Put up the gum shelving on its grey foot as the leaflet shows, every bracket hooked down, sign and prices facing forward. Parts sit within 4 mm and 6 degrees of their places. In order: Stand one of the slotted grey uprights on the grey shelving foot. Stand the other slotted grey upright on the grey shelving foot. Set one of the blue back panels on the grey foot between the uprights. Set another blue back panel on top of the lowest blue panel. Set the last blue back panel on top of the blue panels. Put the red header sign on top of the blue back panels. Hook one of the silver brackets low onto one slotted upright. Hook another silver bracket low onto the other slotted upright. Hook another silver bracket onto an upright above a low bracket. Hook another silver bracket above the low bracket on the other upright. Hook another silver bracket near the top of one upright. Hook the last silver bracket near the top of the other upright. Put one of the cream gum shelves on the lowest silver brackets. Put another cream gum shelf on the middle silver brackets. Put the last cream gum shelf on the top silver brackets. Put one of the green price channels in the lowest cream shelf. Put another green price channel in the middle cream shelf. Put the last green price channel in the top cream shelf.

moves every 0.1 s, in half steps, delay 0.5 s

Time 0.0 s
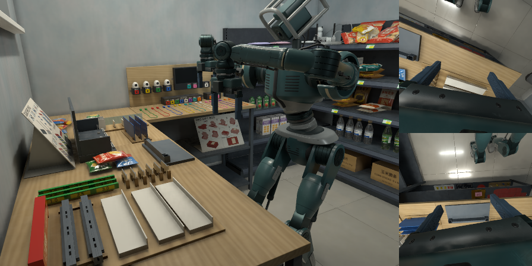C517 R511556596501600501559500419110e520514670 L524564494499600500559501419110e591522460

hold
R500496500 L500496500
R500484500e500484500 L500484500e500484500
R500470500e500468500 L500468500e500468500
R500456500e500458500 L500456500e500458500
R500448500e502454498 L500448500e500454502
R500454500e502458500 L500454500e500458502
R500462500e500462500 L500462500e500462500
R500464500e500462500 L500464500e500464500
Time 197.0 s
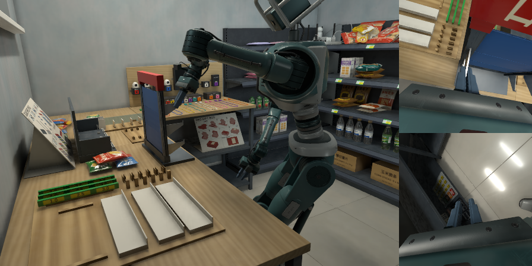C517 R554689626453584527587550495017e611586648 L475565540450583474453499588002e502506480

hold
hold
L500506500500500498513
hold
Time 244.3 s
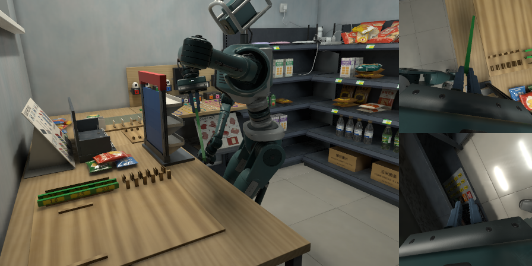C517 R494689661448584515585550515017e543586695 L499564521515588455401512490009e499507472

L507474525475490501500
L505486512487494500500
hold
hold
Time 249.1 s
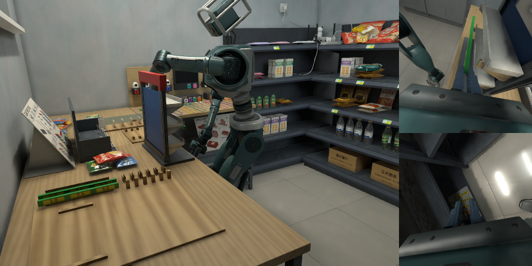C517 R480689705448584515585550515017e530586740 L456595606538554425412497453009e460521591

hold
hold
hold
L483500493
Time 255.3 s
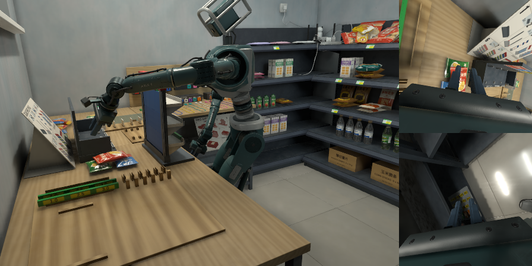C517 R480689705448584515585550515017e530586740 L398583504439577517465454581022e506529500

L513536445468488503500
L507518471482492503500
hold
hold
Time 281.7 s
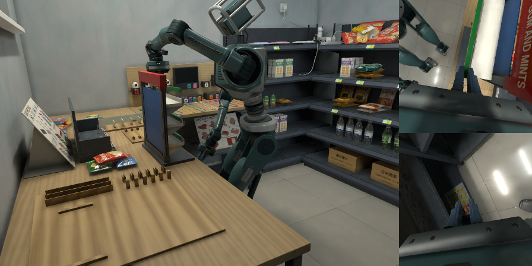C517 R494689696448584515585550515017e544586730 L453552604519589458411497454009e481492563

hold
hold
L505502491502500501500
L507506483506500502500
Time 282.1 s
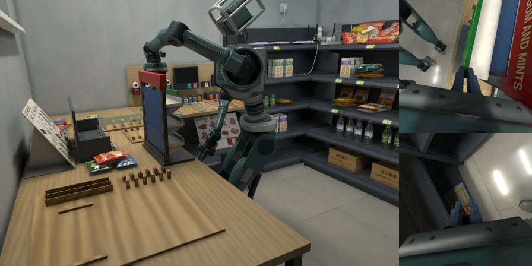C517 R494689696448584515585550515017e544586730 L452555603518589458411497454009e480493562

L506508481505500504500
L505510483505500504500
L504512489e505494483
L502512492504502501500
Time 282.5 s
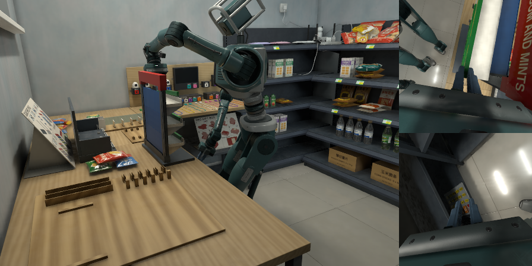C517 R494689696448584515585550515017e544586730 L452555602518589458411497454009e480493562

L501508498
hold
L498504499
hold
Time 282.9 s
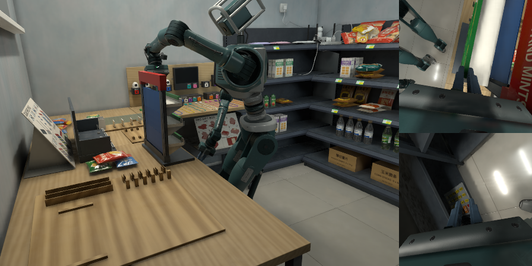C517 R494689696448584515585550515017e544586730 L453557598516591462411497454009e481492555

L498504499502500501513
hold
hold
hold
hold
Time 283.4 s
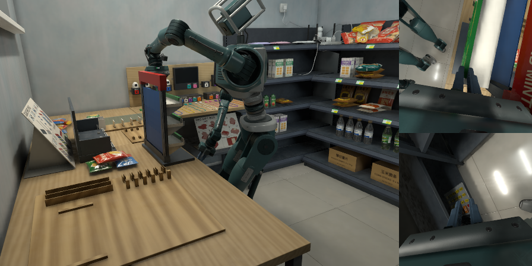C517 R494689696448584515585550515017e544586730 L453558598516591462411497454009e481492555

hold
L494468513
L491438529500500500528
L508432550
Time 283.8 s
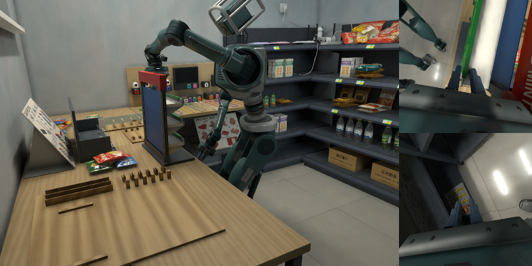C517 R494689696448584515585550515017e544586730 L453558598516591463411497454022e481492555

L527444569e515474555
L546458583
L557472588499500502500
L555484580
L546488562
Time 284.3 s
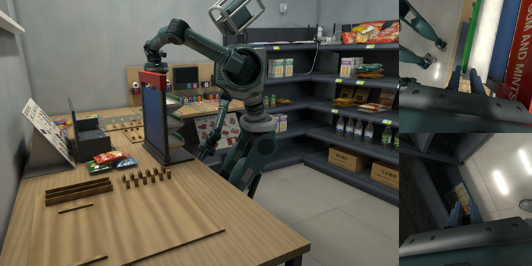C517 R494689696448584515585550515017e544586730 L452550602516591463411497454022e482490559

L525492535e511494526
Le505494510
L500500500
hold
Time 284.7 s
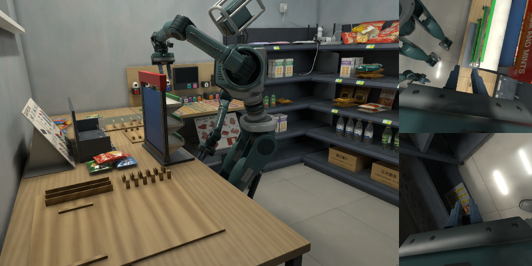C517 R494689696448584515585550515017e544586730 L461542617516591463411496454032e484486570

hold
hold
hold
hold
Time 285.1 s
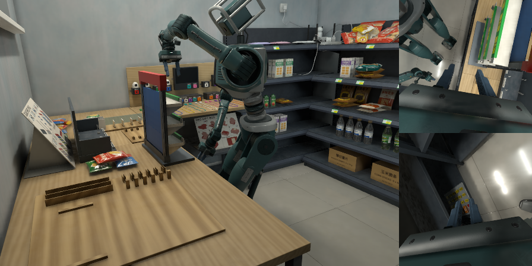C517 R494689696448584515585550515017e544586730 L468541626515591462411496454050e486485576

hold
hold
hold
hold
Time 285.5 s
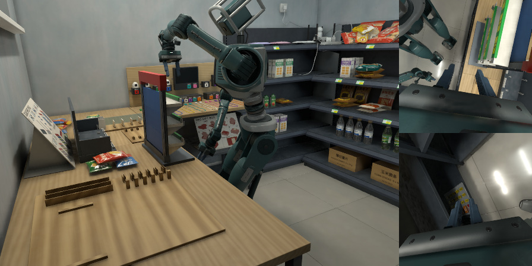C517 R494689696448584515585550515017e544586730 L468541626515591463411496454050e486485576

hold
hold
hold
hold
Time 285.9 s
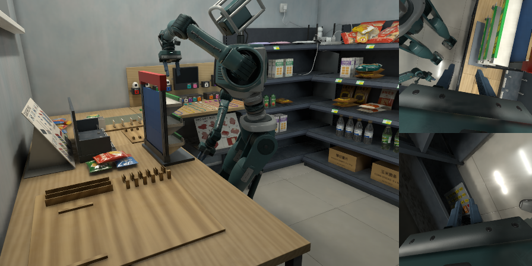C517 R494689696448584515585550515017e544586730 L468541626516591463411496454050e486485576

done
